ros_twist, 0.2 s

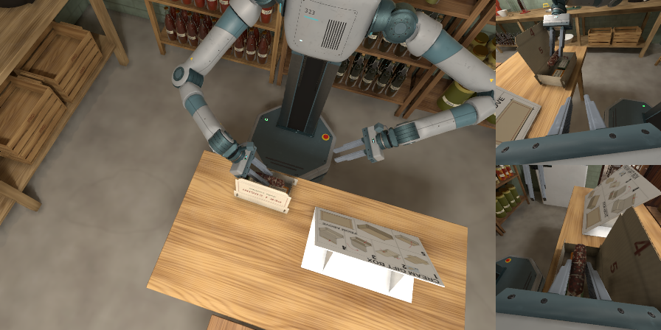R 594 -34 116, 0 71 -71, 100 0 0, 34. L 418 203 145, 26 -72 -64, -94 -34 0, 30. Base. Camera 1094 33 1305, -40 -12 -91, -32 95 2

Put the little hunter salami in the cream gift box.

right_twist: {linear: {x: 0.004, y: 0.000, z: -0.146}, angular: {x: -0.01, y: 0.00, z: -0.04}}
right_gripper: {position: 0.026}
left_twist: {linear: {x: 0.000, y: 0.000, z: 0.000}, angular: {x: 0.00, y: 0.00, z: 0.00}}
left_gripper: {position: 0.030}
cmd_vel: {linear: {x: 0.000, y: 0.000}, angular: {z: 0.00}}
